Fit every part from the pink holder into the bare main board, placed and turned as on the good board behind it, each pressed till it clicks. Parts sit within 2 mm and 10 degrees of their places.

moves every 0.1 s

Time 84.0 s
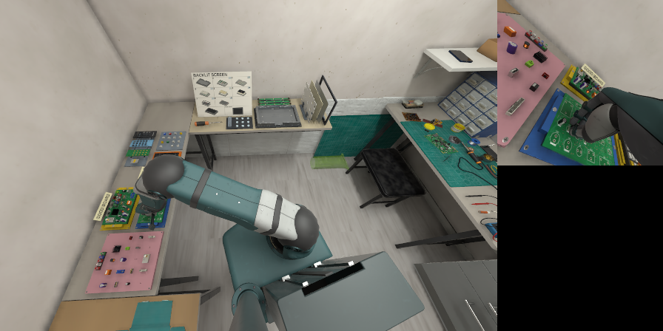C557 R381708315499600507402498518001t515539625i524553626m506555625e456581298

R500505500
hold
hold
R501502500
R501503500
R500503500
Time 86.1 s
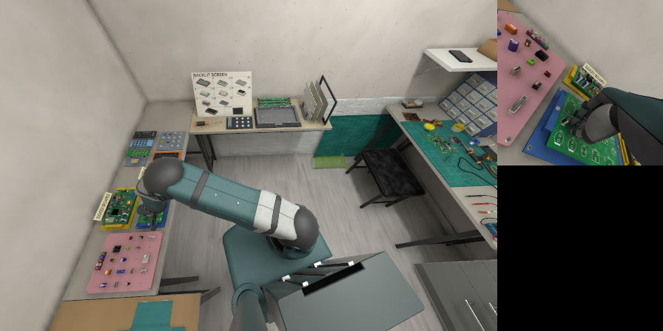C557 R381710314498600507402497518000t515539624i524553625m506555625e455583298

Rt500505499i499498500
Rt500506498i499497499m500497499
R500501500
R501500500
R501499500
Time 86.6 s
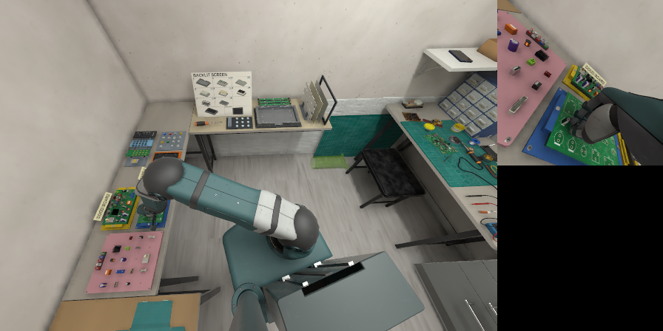C557 R381710314498600507402497518000t515539624i524553626m506555625e455583298

R501499502
R501499503
R500501502
R500503501
hold
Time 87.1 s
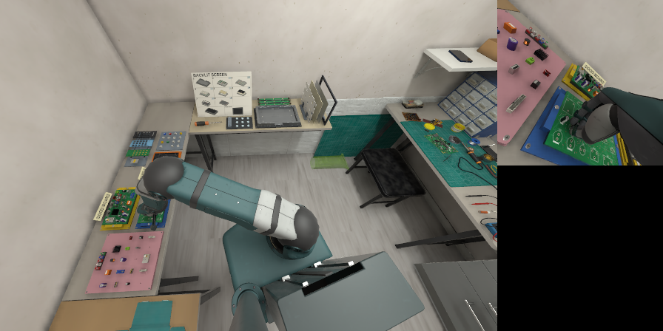C557 R381710315498600507402497518000t515539624i524553626m506555625e455583298

hold
R500501500
R500499500
R499499499
R498500498
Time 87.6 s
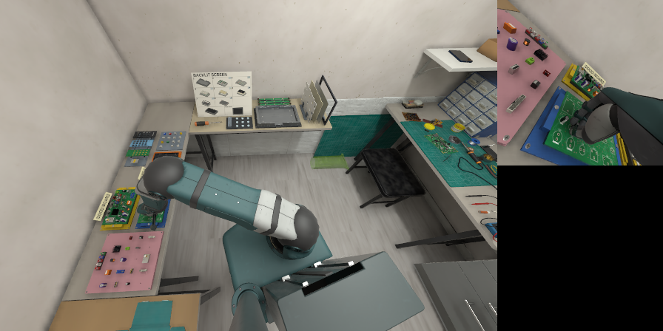C557 R381710315498600507402497518000t515539624i524553626m506555625e456583298

R499501498
R500503499
Rt500505499
Rt500506498
hold
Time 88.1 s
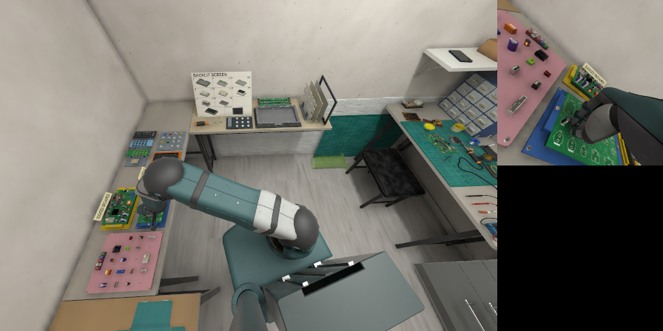C557 R380710315498600507402497518000t515539624i524553626m506554625e455584298

hold
R500500500i499497499
R500499500
R501499501
R502499501t500504499i500498499m500498499
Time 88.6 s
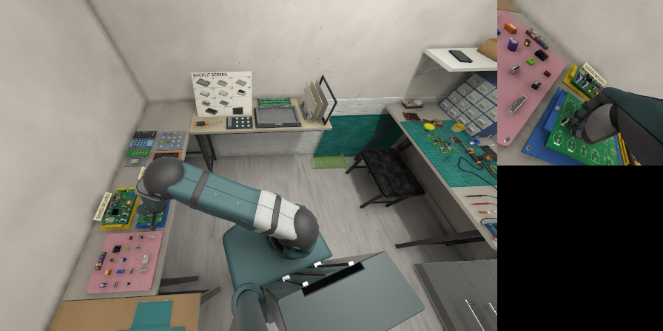C557 R381710315498600507402497518000t515539624i524553626m506555625e456583298

R502501501
R501503501
R501503500
Rt500505498i499498499
Rt500506498
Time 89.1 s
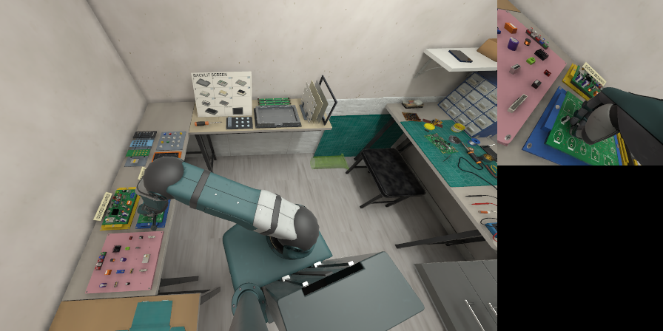C557 R381710315498600507402496518000t515539624i524553625m506555625e455583298

Ri499497499m500497499
hold
R501500500
R500499500
R500499500
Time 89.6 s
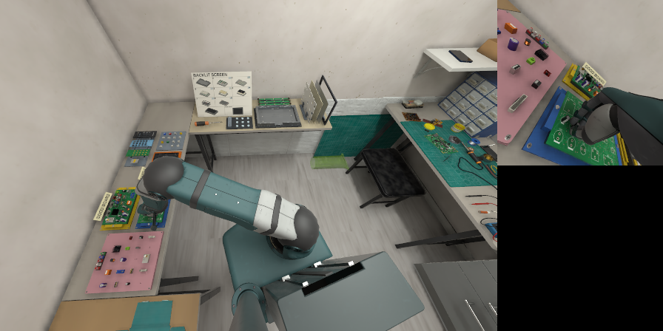C557 R381710315498600507402497518000t515539624i524553625m506555625e456583298

R500500499
R500501499
R500503499
Rt500505499m500498499
Rt500506499
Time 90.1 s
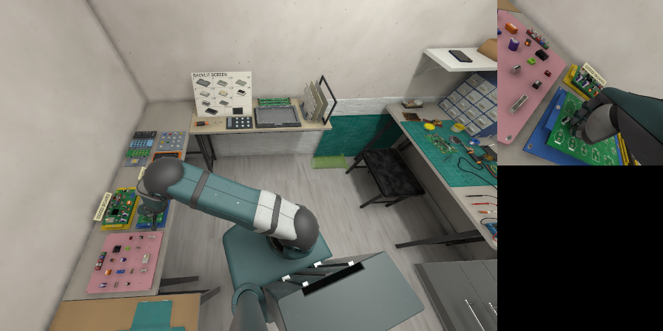C557 R381710314498600507402496518000t515539624i524553625m506554625e455583298

Rm500498499
Rt500507498
Rt500506498
R500501500
R500499500
R499499501
R498500502
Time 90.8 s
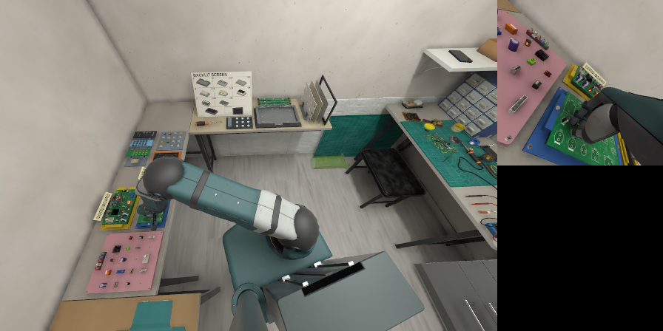C557 R381710315498600507402497518000t515539624i524553625m506555625e455583298

R498501502
R499503501
hold
hold
hold
Rt500505498i499498499
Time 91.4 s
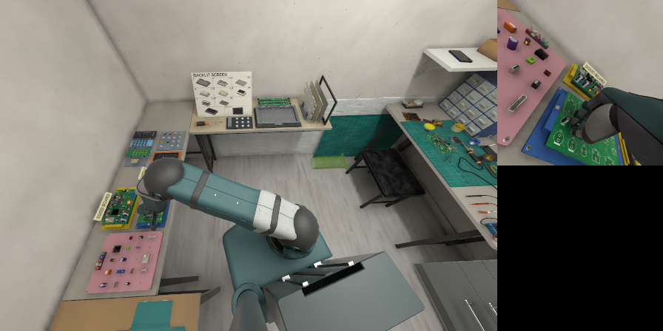C557 R380711315498600507402497518000t515538624i524553625m506555625e455584298

Rt500502500i500499500m500499500
Rt500499500i500501500m500501500
Rt500497500i500503500m500504500
Rt500495500i500506500m500506500
Rt500494499i501509500m500508500
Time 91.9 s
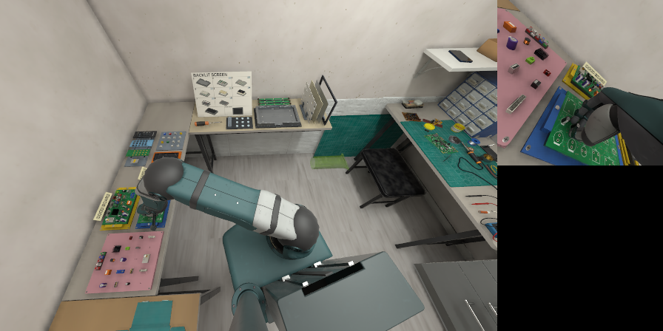C557 R380711315498600507402497518008t515534625i524557625m506559625e455584298

Ri500508500m500504500
Rt500498500i500504500
hold
R501496500
R501492500
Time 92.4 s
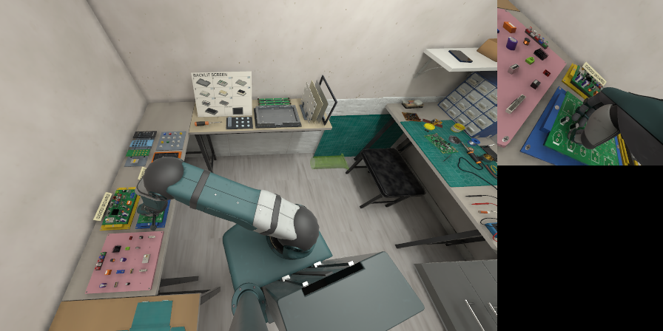C557 R380711315498600507402497518016t515531624i524562625m506562625e455584298

R500490500
R500491499
R500495499
hold
R500499500
hold
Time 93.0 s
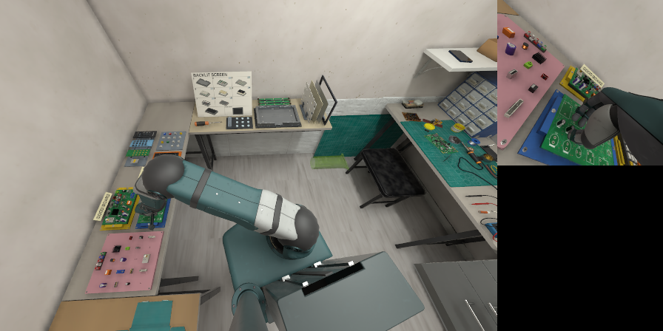C557 R380707315498600507402497518016t515531625i524562625m506562625e456581298

Rt500506500i500496501m500496501
hold
Rt500506500i500495500m500496500
Rt500505500i500493500m500495500
Rt500505500i500493500m500495500
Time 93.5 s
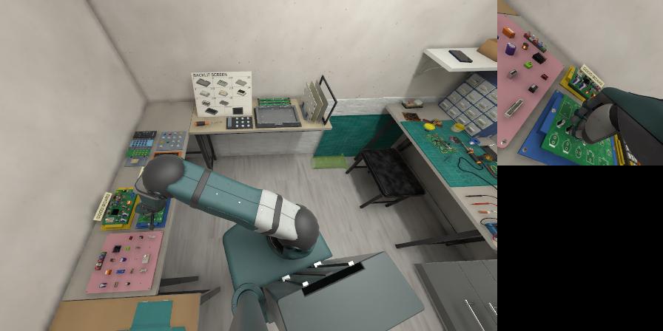C557 R380707315498600507402497518003t515538625i524556626m506556626e456581298

R500503500t500505500i500493500m500495500
R500506500t500502500i499496499m500499500
R501507500t501508497i498494498m500496498
R501507500t502517493i497492496m500493496
R501508500t504526489i497489495m499488494
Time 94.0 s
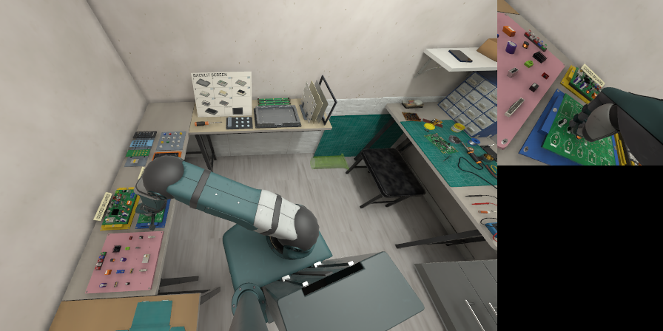C557 R380708315497600507402496518000t514543624i523548625m506553625e455582298

R501509500t504526488i497489494
R501509500i497490495m499488494
Rt505521490i498493496m500491495
R499509501t505523489i497491495m500490494
hold
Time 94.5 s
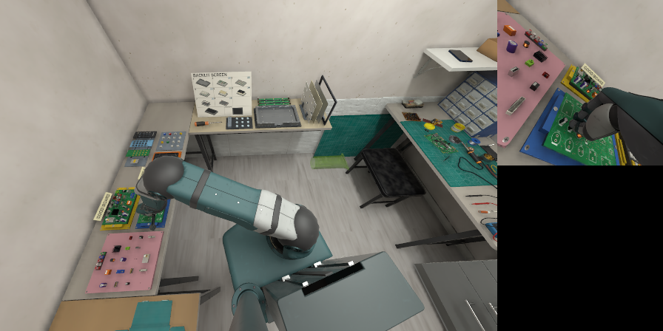C557 R380709315497600507402496518000t513547622i523548624m504551624e455583298

R499510500t505522490
hold
hold
R499502501
R499503501t505512494i499495497m502494496
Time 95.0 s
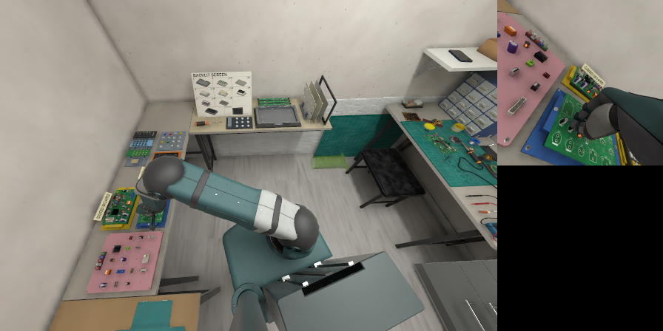C557 R380708315498600507402497518000t512547623i522548624m503551624e456582298

Rt504497499i501505500m503503499
Rt503486502i502512502m502509501
R499501501t503485502i502513502m501509501
R500498500t502486503i501509501m501507501
R502495500t501487503i500504500
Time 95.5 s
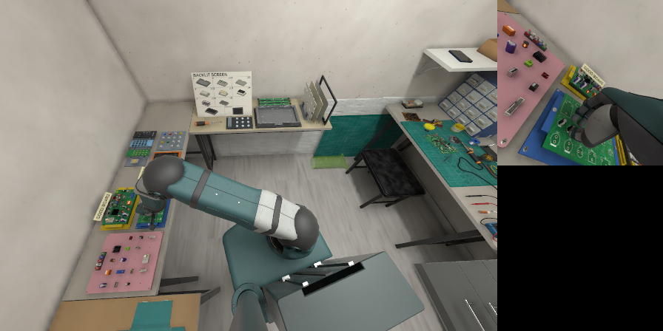C557 R380708315498600507402497518013t515533624i524561626m506561625e456582298

R501491500t500495501
R500489500t500499500
R500489500t500502499
R500493500
Rt500501500
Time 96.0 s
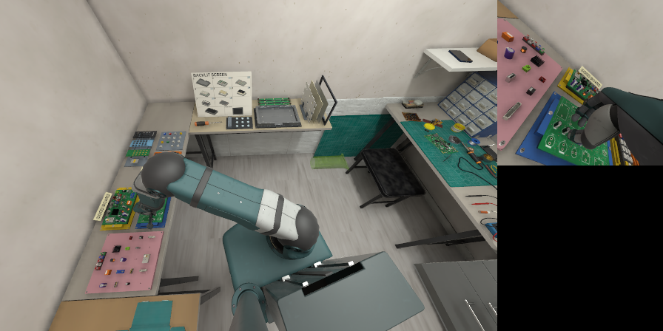C557 R380704315498600507402497518015t515532624i524562626m506562625e457578297

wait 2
Rt500499500i500503500m500499500
Rt499490502i499513503m499494496
Rt499474502i498529502m499482476
Rt500463500i496535500m500481458
Rt501466497i493531496m501489459
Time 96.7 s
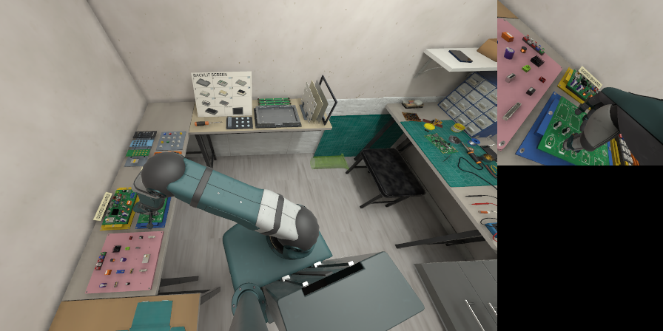C557 R380704315498600507402497518041t514510627i522588628m505545602e457578297

Rt501478496m501499473
Ri495508497
Rm500501495
hold
Rt500499500
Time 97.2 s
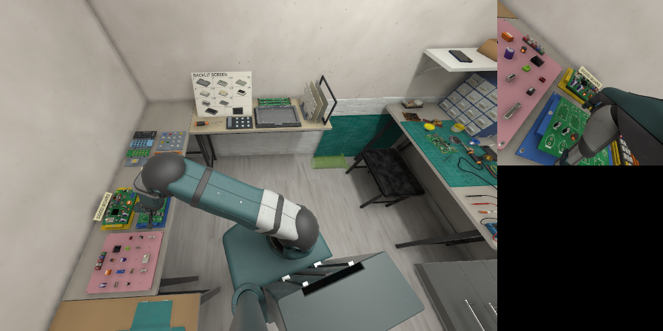C557 R380704315498600507402497518071t515488623i515606624m506544574e457578297

hold
R499499500t500517502i500489502
R498496498t500516502
R494495493500498500500t500513501i500488501
R488495487500496499500t500508499i500489500
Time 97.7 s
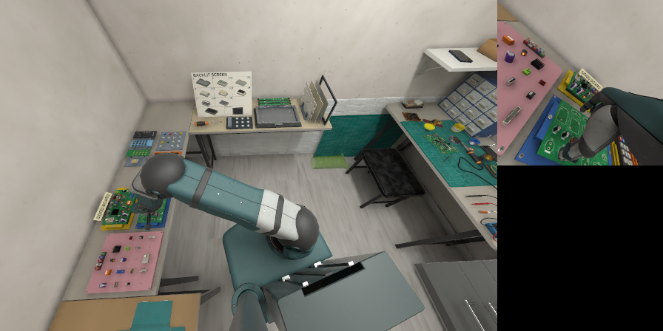C557 R379702313498600507402497517051t515503625i515594626m506544574e457578296

R480496479501494499500t500509500i500489500
R473498470501493499500t500512500i500489500
R470500464501492499500t500512500i500489500
R470500460501491499500t500510500i500489500
R473500462501492499500t500508500i500488500
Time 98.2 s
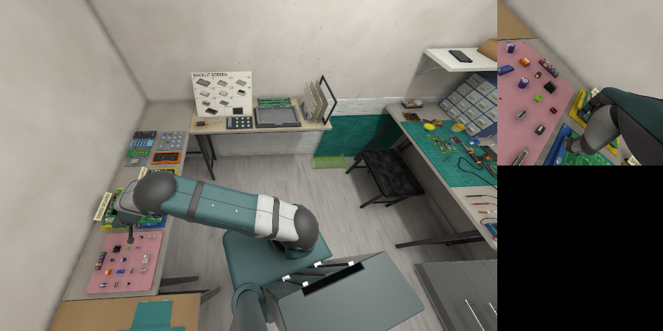C557 R364701296499600508400499502026t515518625i515576626m506544574e453584288

R479500468501493499500t500509500i500487500
R486504477500495499500t500509500i500488500
R492509487t500510500i500493500
R497514493500499501500t500505500i500495500
R499516497t500501499i500497499
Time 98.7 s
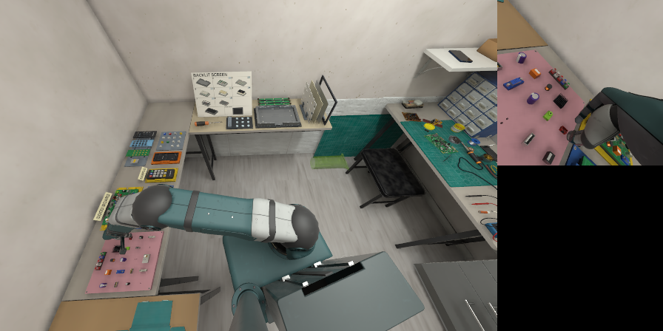C557 R359706288500600509400500496009t515530625i515563626m506544574e451591283

R500515499t500505498i501493498m500500499
R500511500500500500500t500502500i500500499m500499500
R500507500i500502500m500500501
Rm500500501
hold
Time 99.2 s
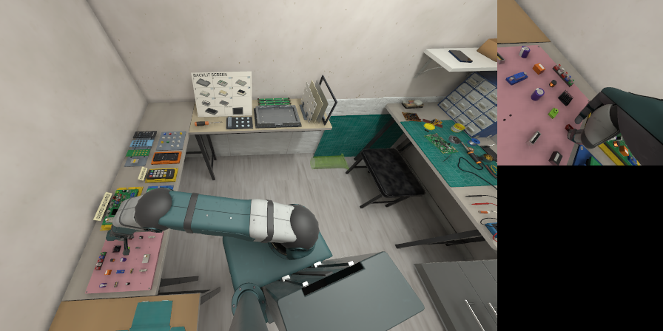C557 R358710288500600509400500496006t515531625i516562625m506544575e449595283

hold
R501503500
R501507500
R501508500
R500506500
R500504500
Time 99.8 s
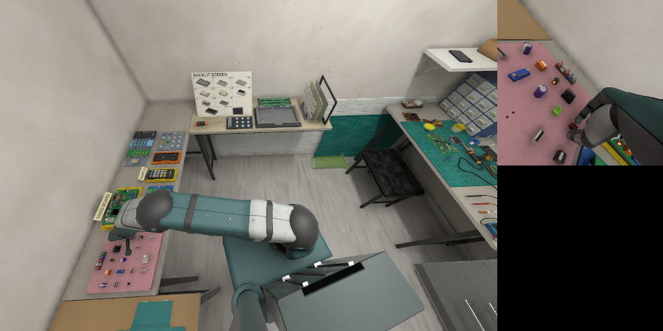C557 R359713288500600509400500496006t515531625i516562625m506544575e449597283

hold
R501501500
hold
R500501500
hold
Rt500500499
hold
R500500500
Rt500501500
Rt501507499i501495499m500500498
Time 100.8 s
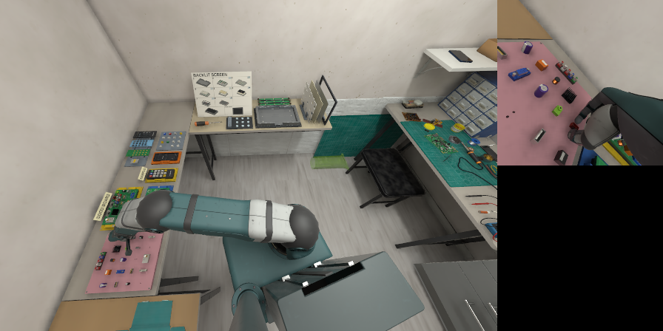C557 R359714287500600509400500496005t515532624i516562625m506544575e449598283

Rt502515496i502487496m500500497
Rt502519494i503483494m500500497
Rt499495501i499505501m500500501
Rt499497501i499502501m500500501
Rm500500499
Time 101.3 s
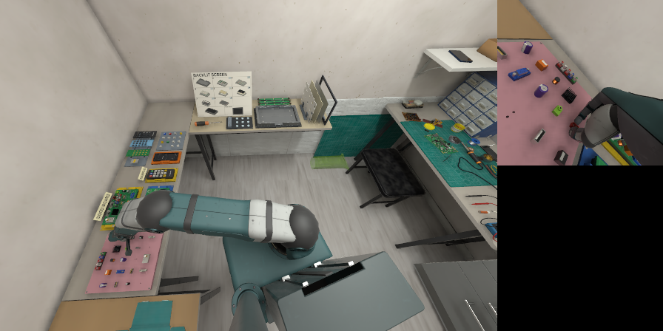C557 R359714287500600509400500496001t515536623i516559625m506544573e449598283

Rt500501500m500500497
Rt500502500i500498500m500500497
R501499500t500502501i500498501m500500503
Rt500502501i500498501
R500499500t500503500i500502500
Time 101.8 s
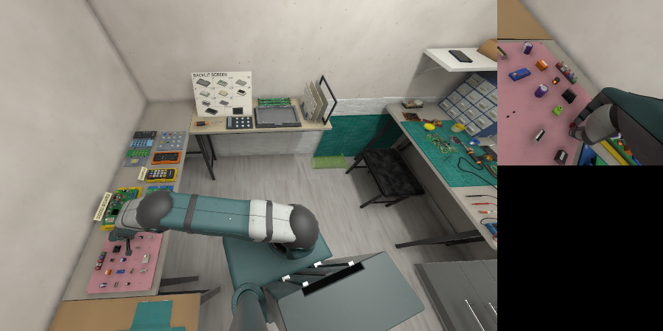C557 R359713287500600509400500496000t515537625i516558626m506544574e449597283

Rt500502499i500497499m500500501
Rt500503498i501496498m500500497
Rt500502499i501494499
R501498500t500503499m500500497
R501497500i500497499m500500497
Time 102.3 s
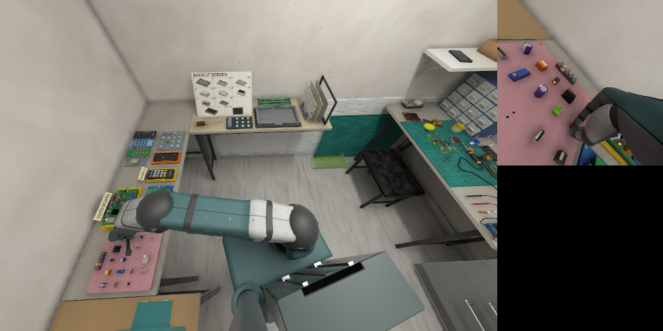C557 R359713287500600509400500496000t515537624i516557625m506544571e449597283

R500496500m500500497
R500492500m500500497
R500488500
R501482500
R502477501
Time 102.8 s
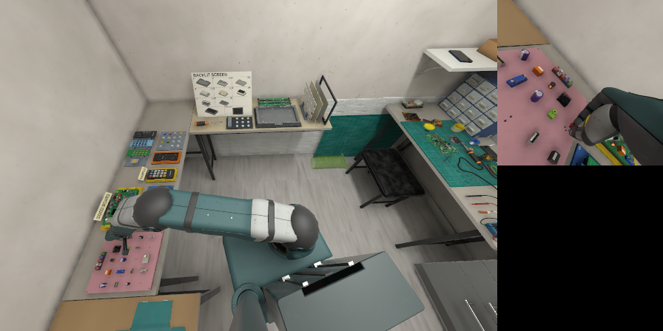C557 R359707287500600509400500496000t515537624i516557625m506544568e450593283

R506475502
R513479504500501500500
R521487507
R529494509500502499500
R532499509500502499500
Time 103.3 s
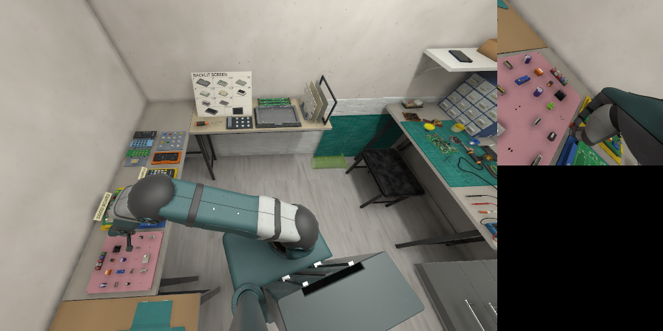C557 R369699290500600509400500498000t515537624i516557625m506544568e454580285

R530500508500502500500
R523500507
R515500505500501499500
R508500502
hold
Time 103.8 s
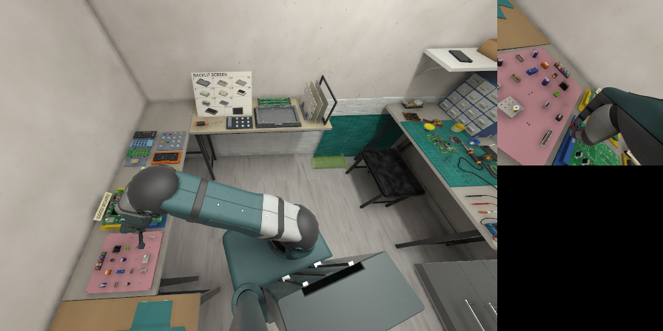C557 R378699293500600509400500500000t515537624i516557625m506544568e457574286

hold
hold
B505500500
B516500500
B531500500
B544500500
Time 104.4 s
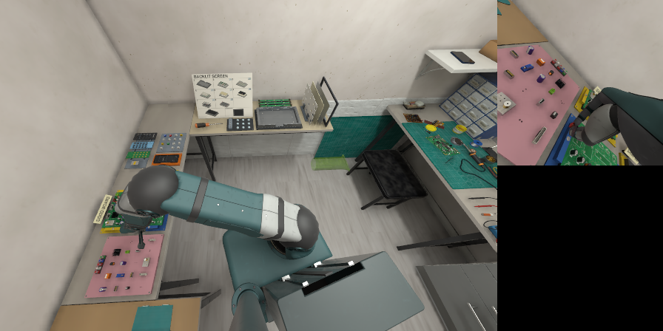C557 R378699293500600509400500500000t515537624i516557625m506544568e456574289

B554500500
B559500500
B560500500
B558500500
B552500500
